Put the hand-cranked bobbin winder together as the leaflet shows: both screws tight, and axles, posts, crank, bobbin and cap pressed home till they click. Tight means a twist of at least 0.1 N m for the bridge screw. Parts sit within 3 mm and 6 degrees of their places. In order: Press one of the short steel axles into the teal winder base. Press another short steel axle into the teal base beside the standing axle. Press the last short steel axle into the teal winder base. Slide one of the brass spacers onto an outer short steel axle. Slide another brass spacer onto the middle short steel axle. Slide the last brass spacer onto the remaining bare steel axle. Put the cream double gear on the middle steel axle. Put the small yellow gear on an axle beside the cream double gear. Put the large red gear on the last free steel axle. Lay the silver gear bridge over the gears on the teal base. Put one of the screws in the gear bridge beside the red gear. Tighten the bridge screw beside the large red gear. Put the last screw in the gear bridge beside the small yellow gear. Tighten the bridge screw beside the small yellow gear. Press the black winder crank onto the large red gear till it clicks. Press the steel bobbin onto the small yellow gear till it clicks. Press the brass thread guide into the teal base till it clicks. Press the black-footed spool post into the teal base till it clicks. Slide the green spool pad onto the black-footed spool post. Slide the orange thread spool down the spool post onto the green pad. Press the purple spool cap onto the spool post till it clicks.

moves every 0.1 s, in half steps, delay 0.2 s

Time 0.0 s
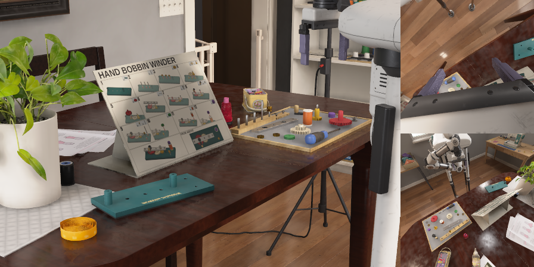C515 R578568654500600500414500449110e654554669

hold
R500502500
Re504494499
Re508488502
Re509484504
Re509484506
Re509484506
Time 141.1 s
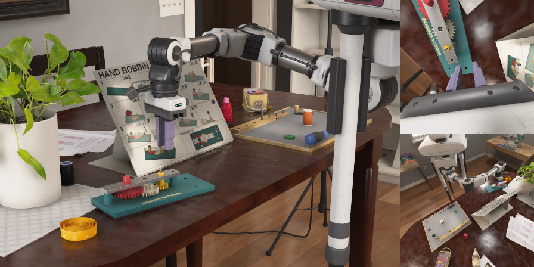C515 R483617646499600502439498579025e541564717

R550494596500502498500
R550498596500504498500
R552500598
R552500598e587514556
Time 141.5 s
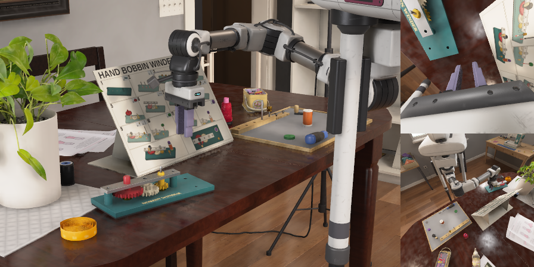C515 R494616667499600501440499580025e558564733

R552500596500502498500e584516547
R550500596
R550500598500502498500
R552500598500502500500
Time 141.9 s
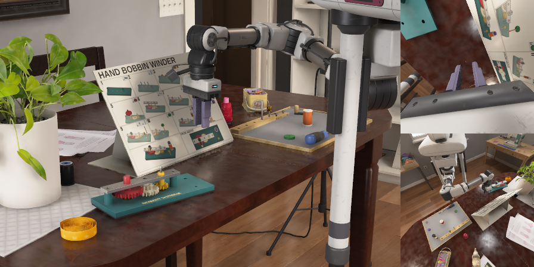C515 R505616688499600501442499581025e578567744

R552500598500502500500
R552502596500502498500
R550500596500502498500
R550500596
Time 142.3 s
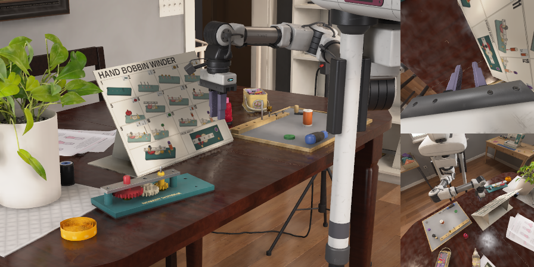C515 R516616709499600500443499582025e598570750

R552500598500502500500
R552500598500504500500
R550500596e571498494
R550502596502502498500e566482489
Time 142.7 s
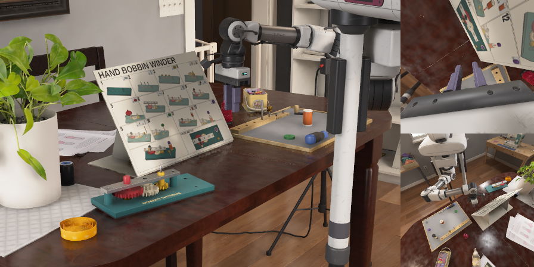C515 R527616730499600500444500583025e616573751

R552504596e560488487
R552504596500502500500
R550504598500502500500
R550504598
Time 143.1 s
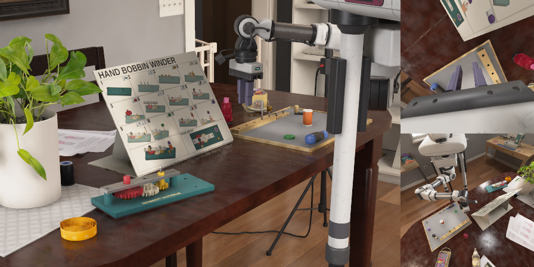C515 R539616750500600500445500584025e629572749

R552504596500502498500
R552504596500504500500
R550504596
R552506598502502500500
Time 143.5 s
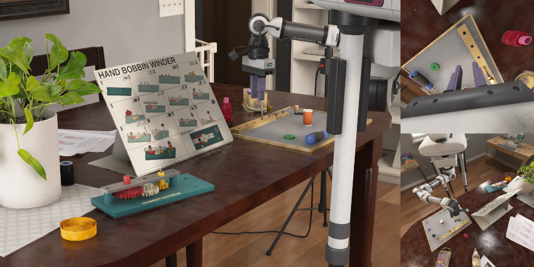C515 R550617771500600499446500584025e636573747

R551512594502502498500
R544528586
R538542575500502500500
R530544555
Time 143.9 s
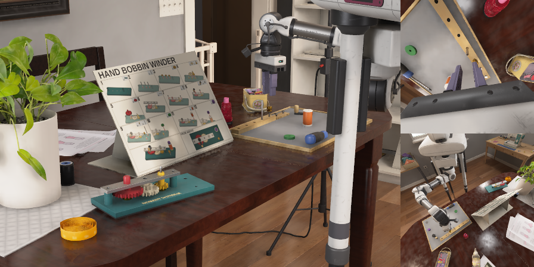C515 R561619792500600500448500585025e637575747

R519534536
R509520518
hold
hold
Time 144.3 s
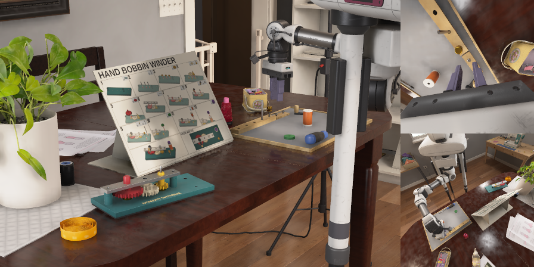C515 R567628803499600499449501586025e637579747

hold
R498514500
R498530500
R498540500
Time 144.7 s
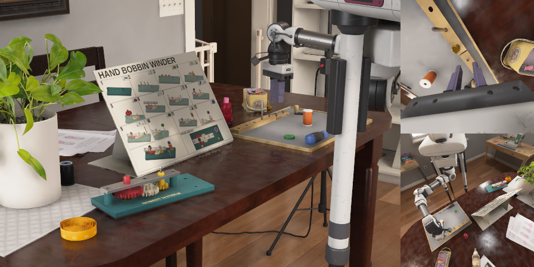C515 R567628803499600500449500586025e637580748

R500542500500500498500
R500536500
R500528500
R500516500
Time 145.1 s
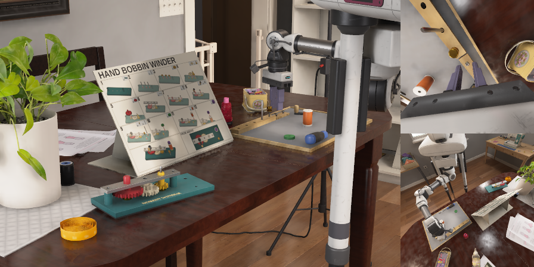C515 R566637803500600500449500586025e637584748

hold
hold
R500500500500500500475
hold
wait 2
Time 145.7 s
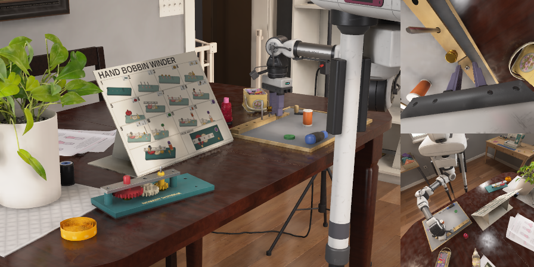C515 R566639803500600500449500586025e637585748

hold
hold
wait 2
R500474500
R498444498
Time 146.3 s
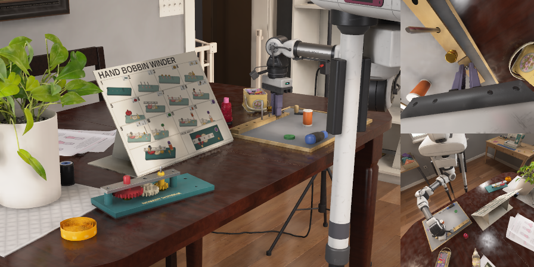C515 R566639803500600500449501586010e637585748

R496418491500498500500
R489408482500494500500
R474418456500486500500
R459438429500476500500
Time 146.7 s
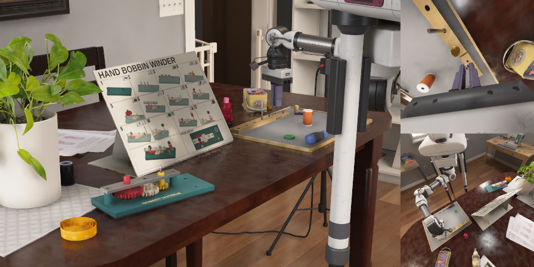C515 R566626802500600500448500585010e637577747

R448464412500470500500
R445482405498470500500e491498502
R444494403498470500500
R444496403498468500500
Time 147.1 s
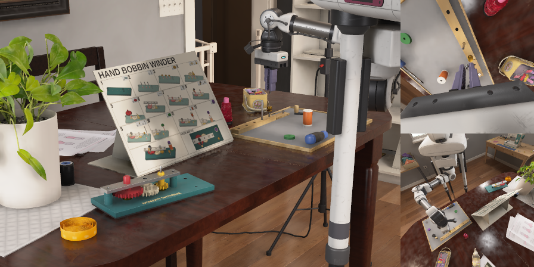C515 R556615786500600501433500574010e636572747

R444496403500468500500e480468500
R444496403500468500500e471462500
R444496403498468500500
R444498405498468500500
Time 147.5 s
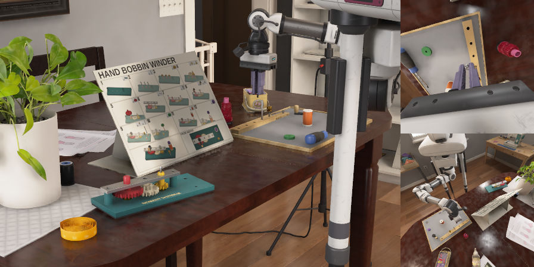C515 R544614765501600501418500557010e631567747

R444498405500468500500
R444496403500468500500
R444496403498468500500
R444498405498468500500
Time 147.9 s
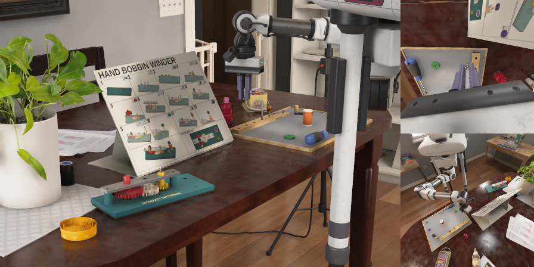C515 R532613744501600501406500535010e619566749

R444500405500468502500
R444500403500470502500
R444500403500470500500
R444500403500468500500
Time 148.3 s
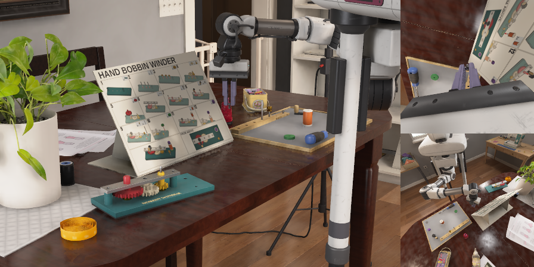C515 R520613724500600501401500512010e603564749

R444500405500468500500
R445500405500468500500
R446500403498468500500
R444500403498468500500
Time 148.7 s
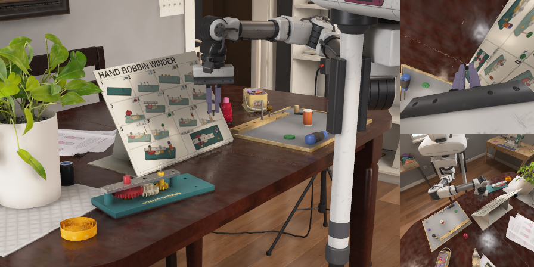C515 R508613703501600501401501488010e583563745

R444500403500468502500
R444500405500468502500
R444500405500468502500
R444500403500468500500
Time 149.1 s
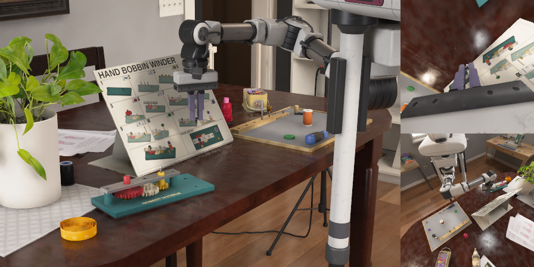C515 R496613682501600501406501465010e563563736

R444500403500470500500
R444500403500470502500
R445504405500468502500
R445508405500468502500
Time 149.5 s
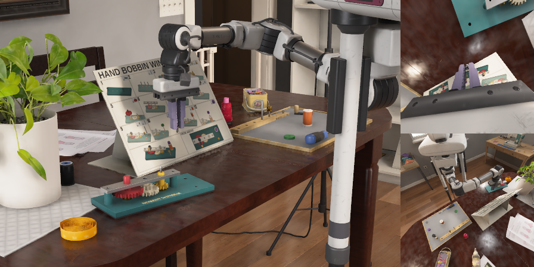C515 R483613661501600501417501444010e545563721

R444510405500468502500
R444510403500468502500
R444510405500468502500
R444510405500468502500
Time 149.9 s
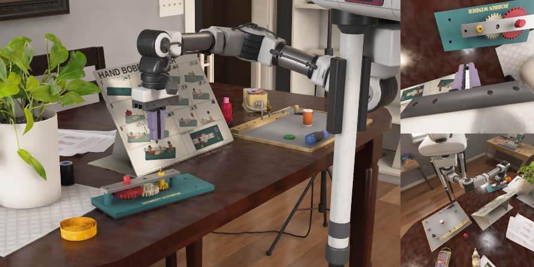C515 R471614640500600501433501425010e531565702

R444510405502470502500
R444510405502470502500
R447512410500470502500
R451516419500472502500
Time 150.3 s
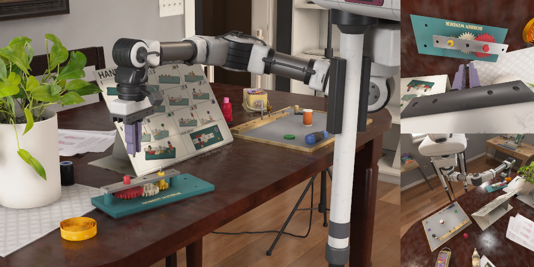C515 R459616620500600502452501412010e522568678

R463522440500480502500
R475528462500488502500
R487520485500494502500
hold
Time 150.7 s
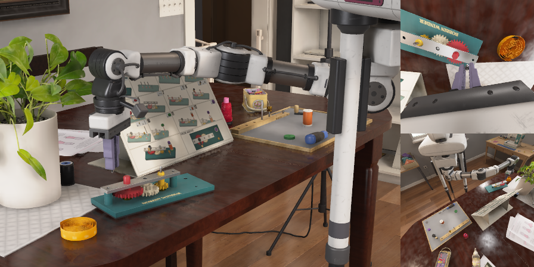C515 R450620604499600502469501405010e520572659

R500500500
hold
R500502500
R500506500
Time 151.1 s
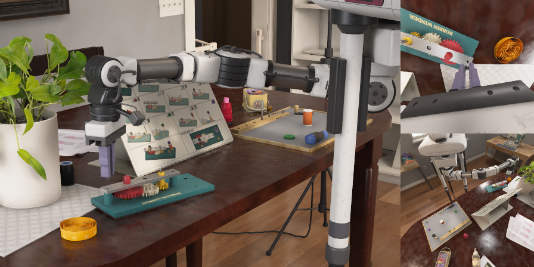C515 R449622603499600501471501404010e520572659

R500508500
R500510500
R500512500
R500512500
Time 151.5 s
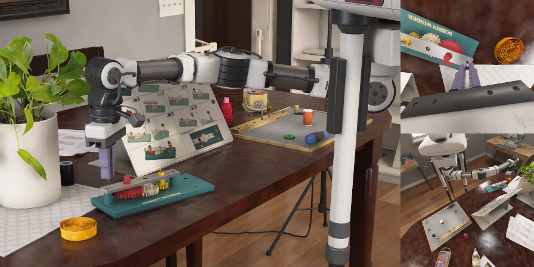C515 R449624603499600501471501404010e520573659

R500512500
R500512500
R500512500
R500510500
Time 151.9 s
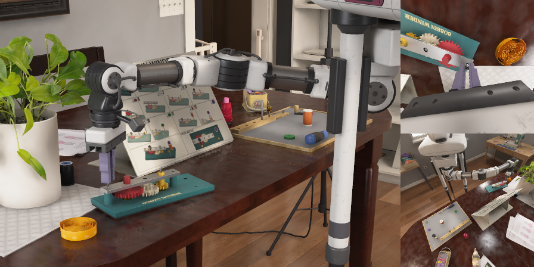C515 R449626603499600501471501404010e519575659

R500510500
R500512500
R498512502
R500510500
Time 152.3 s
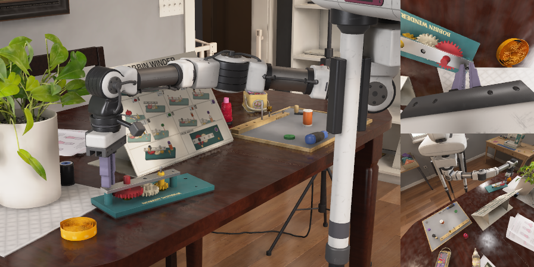C515 R449629603499600501470501404010e519576660

hold
R500500500
hold
hold
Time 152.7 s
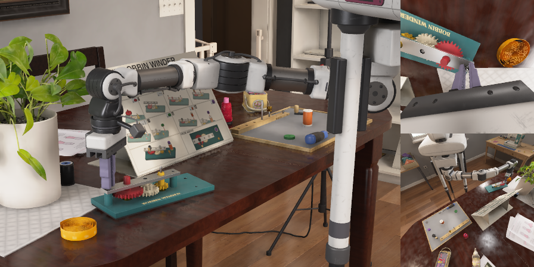C515 R449629603498600501471501404010e519576660

hold
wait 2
R498502500500540500500
R498502500498582500500
R498502500498598502500
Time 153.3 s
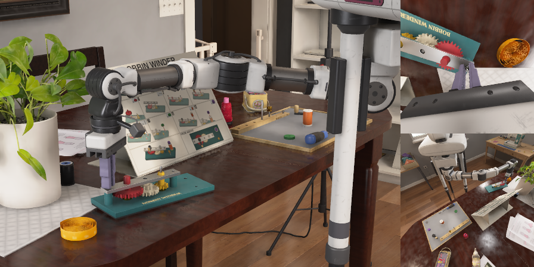C515 R449629603499600501460501408010e519576659

R500502500498600502500
R500502500498600502500
R500502500498600500500
R500500500498600500500
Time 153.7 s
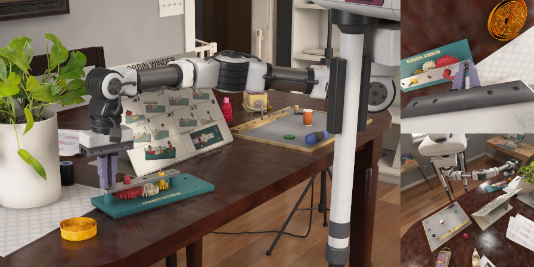C515 R449629603498600501409499459010e519575660

R500502500498600500500
R500502500498600502500
R500500500500600502500
R500500500498598500500
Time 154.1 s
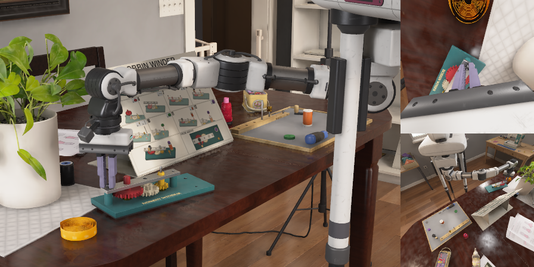C515 R449629603498600501405498532010e519575660

R502502500498598500500
R502500500498600502500
R502500500498594500510
R502500500498558500508
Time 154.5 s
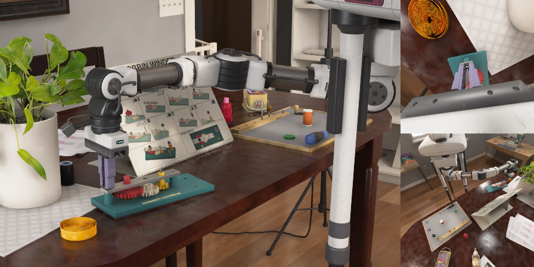C515 R449629603498600501452498588010e519574660

R502500498500520500500
hold
R500500500
hold
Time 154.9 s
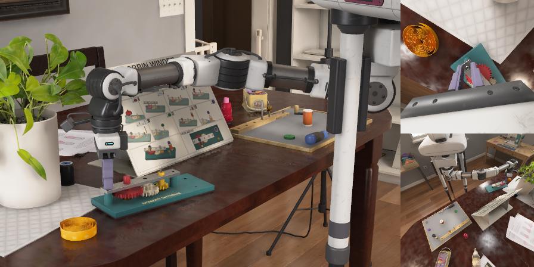C515 R449629603498600501477498597018e520574660

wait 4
R500502500
R500506500
R500508500
R500508500
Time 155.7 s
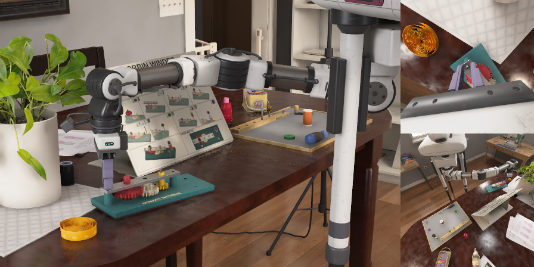C515 R449629603498600501476499597018e519574660

R500500500
hold
hold
hold
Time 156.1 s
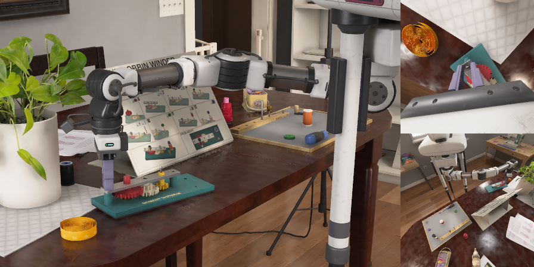C515 R449630603498600501476498597018e519574660

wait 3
R500500500500494500500
R502500502502456500500
R500500502502416498500
R500500500502396498500
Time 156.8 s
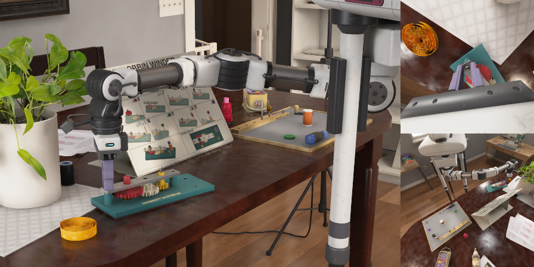C515 R449630603498600501463498593018e519574660

R500500498502392498500
R500500500502392498500
R500500500502392498500
R500500500502392500500
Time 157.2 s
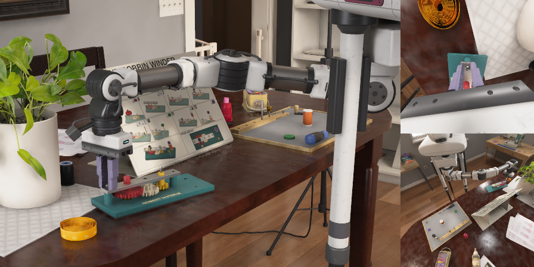C515 R449630603498600501408498540018e519575660

R500500500502392500500
R500500502502394498500
R500500502502394498500
R500500500502392498500
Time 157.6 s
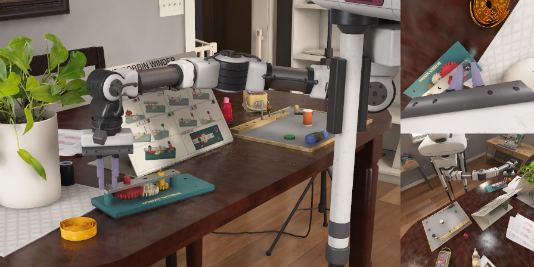C515 R449629603498600501408499462018e519575660

R500500500502392498500
R500500500502392498500
R500500500502392500500
R500500500502392500500
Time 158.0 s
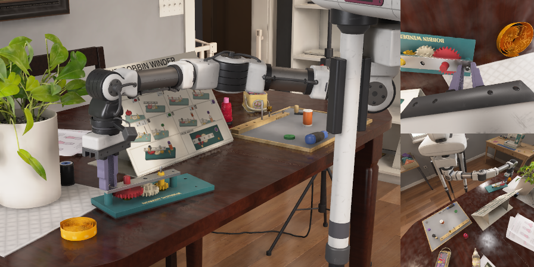C515 R449629603498600501464501407018e519576660

R500500500502400498500
R500500500502438498500
R500500498502478500500
hold
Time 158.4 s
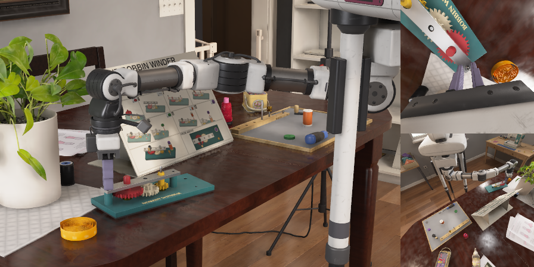C515 R449629603498600501529502404018e519576660

R500500500500500500482
hold
hold
hold
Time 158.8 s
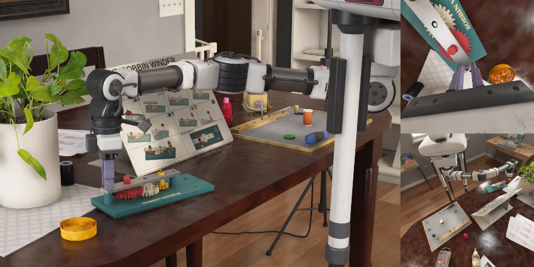C515 R449629603498600501531502405012e519576660

R500500500500508500500
R500500500498546502500
R500500500498584502500
R500500500498604502500
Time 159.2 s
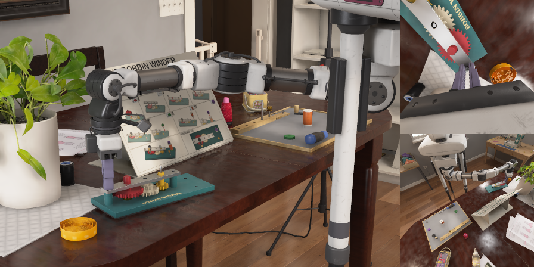C515 R449629603498600501517502401010e519576660

R500500500498608500500
R500500500496608499500
R500500500498606502500
R500500500498606502500
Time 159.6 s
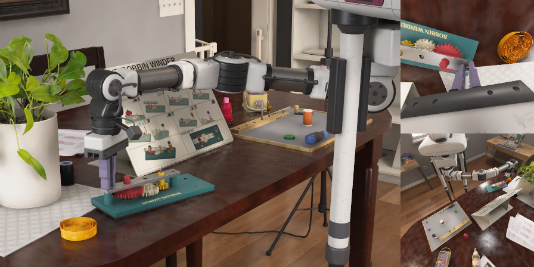C515 R449629603498600501442500418010e519576660

R500500500498608502500
R500500500498608502500
R502500500498608502500
R502500500498608502500
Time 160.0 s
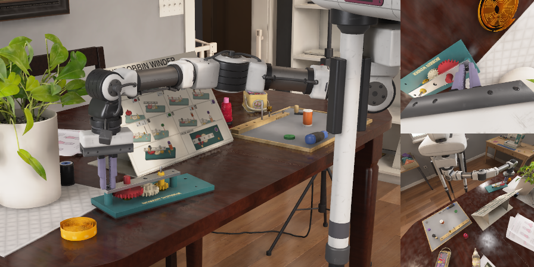C515 R449629603498600502401499485010e519575660

R502500500498608502500
R502500500498608500500
R502500500496608499500
R502500500498608502500
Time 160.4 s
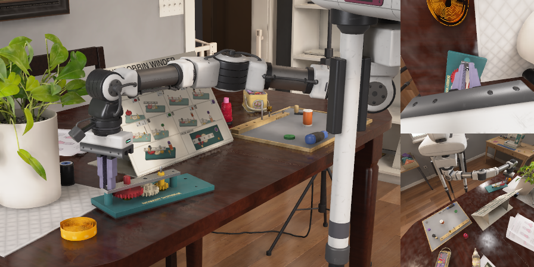C515 R449629603498600501421498561010e519574660

R502500500498600500500
R502500500498562500500
R502500500500522500500
R502500500500504500500
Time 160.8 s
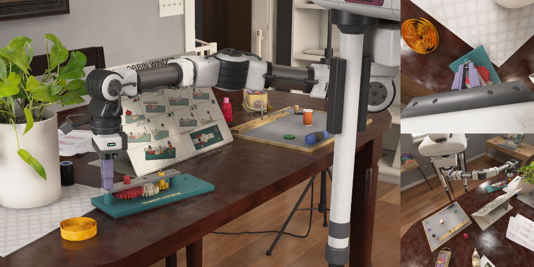C515 R449629603498600501475498597010e519574660

hold
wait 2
R502500498500498500510
R502500500500498500508
hold
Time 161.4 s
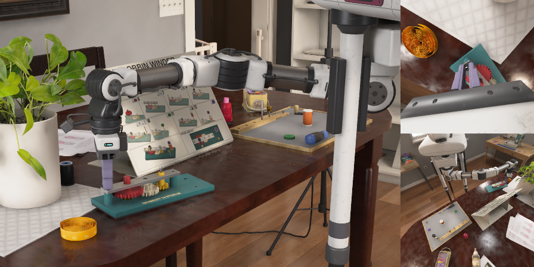C515 R449629603498600501478498597010e519574660

R502500500
hold
R498500500
R496500499500492500500
R498500500500456498500
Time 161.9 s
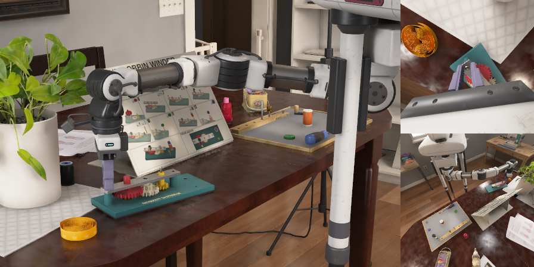C515 R449629603498600501477498597018e519574660

R498500500502416498500
R500500500502396500500
R500500500502392500500
R500500502502392498500
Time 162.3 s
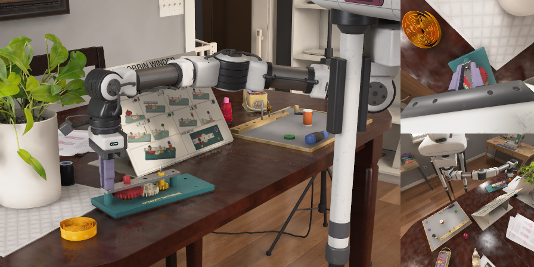C515 R449629603498600501439498579018e519574659

R500500500502392498500
R500500500502392498500
R500500500502392500500
R500500500502392500500
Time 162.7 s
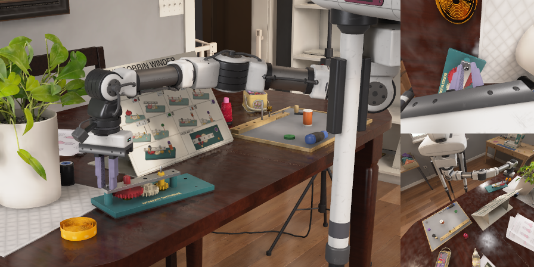C515 R449629603498600501401498511018e519575659

R500500500502392498500
R500500500504394499500
R500500500502394500500
R500500500502392498500
